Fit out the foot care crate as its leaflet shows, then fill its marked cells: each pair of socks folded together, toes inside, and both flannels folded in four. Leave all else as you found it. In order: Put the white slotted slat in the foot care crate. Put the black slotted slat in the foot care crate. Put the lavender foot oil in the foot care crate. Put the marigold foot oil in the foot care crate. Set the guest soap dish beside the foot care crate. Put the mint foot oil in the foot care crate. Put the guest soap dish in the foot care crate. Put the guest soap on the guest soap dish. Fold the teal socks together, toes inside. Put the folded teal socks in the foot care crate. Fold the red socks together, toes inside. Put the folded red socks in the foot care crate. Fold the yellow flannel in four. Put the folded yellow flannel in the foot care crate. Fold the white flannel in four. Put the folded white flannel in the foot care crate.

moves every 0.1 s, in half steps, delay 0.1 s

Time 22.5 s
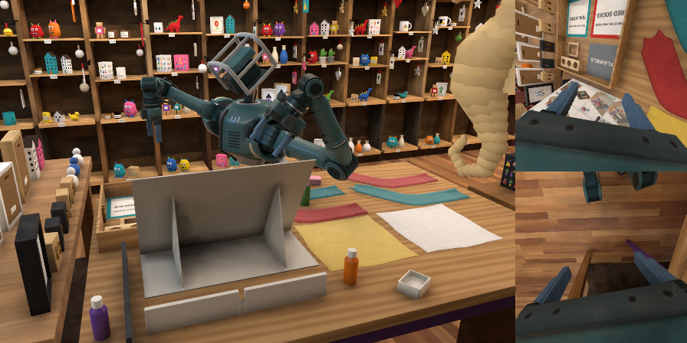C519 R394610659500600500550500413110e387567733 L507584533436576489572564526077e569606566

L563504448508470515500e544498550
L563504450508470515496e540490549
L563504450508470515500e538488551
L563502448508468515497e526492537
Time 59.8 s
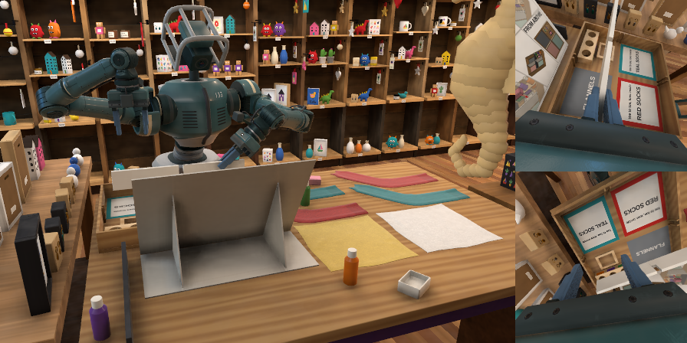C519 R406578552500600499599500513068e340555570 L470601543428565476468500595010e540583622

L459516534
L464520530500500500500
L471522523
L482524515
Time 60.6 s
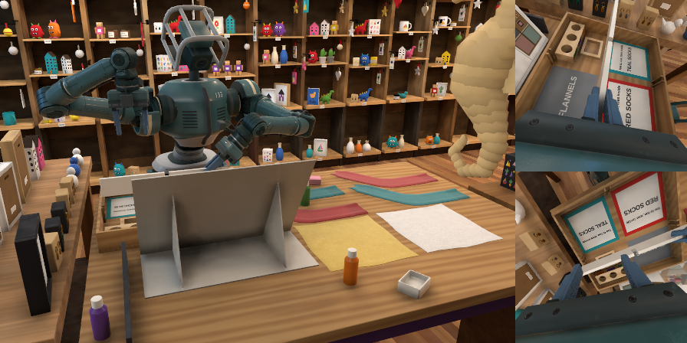C519 R406578552500600499599500513068e340555570 L458611552429566476468500595010e541588624

L491526507
L495516505
hold
hold
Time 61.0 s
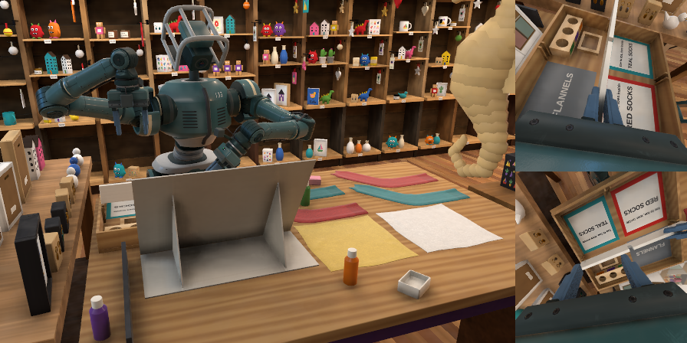C519 R406578552500600499599500513068e340555570 L457615553429566476468500595010e541590625

hold
L500500500
L502504498500500500500
L502506498
L500506500
L498506500
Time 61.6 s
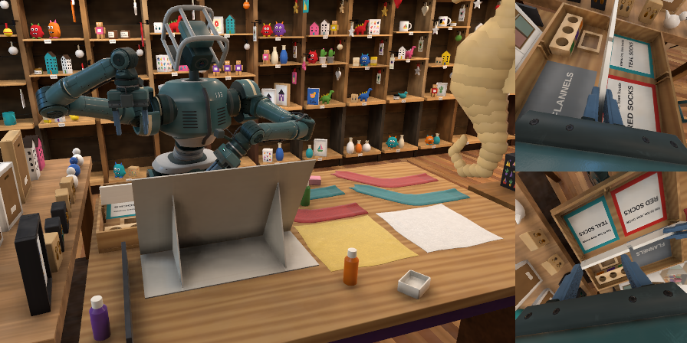C519 R406578552500600499599500513068e340555570 L457616553429566476468500595010e541590625

L500504500
L500504500
L500504500
L500506500
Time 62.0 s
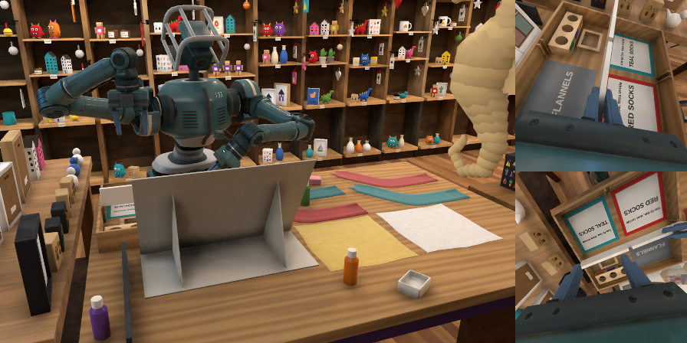C519 R406578552500600499599500513068e340555570 L457617553429566476468500595010e541591625

L500506500
L500506500
L500504500
L500506500
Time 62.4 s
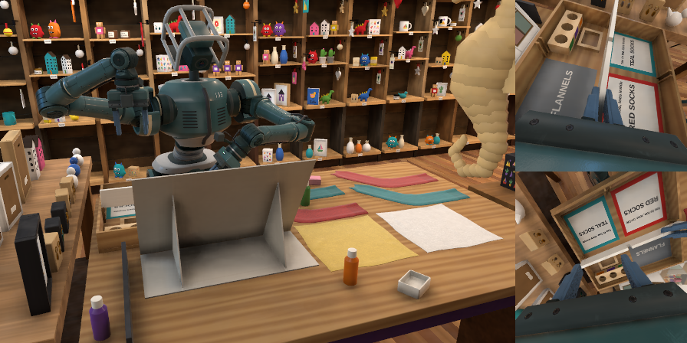C519 R406578552500600499599500513068e340555570 L457619553429566476468500595010e541591625

L500508500
L500510500
L500510500
L500510500
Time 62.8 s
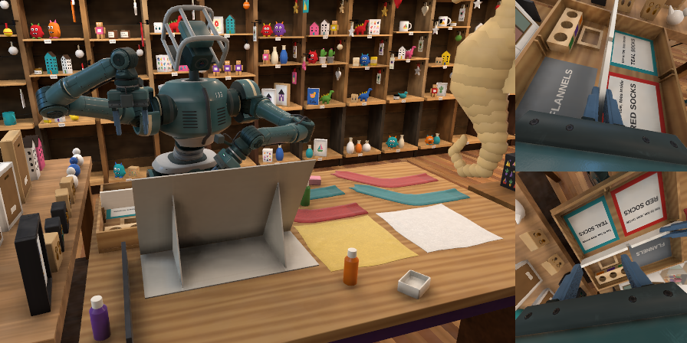C519 R406578552500600499599500513068e340555570 L457621553429566476468500595010e540593625

L500510500
L500510500
L500512500
L500512500
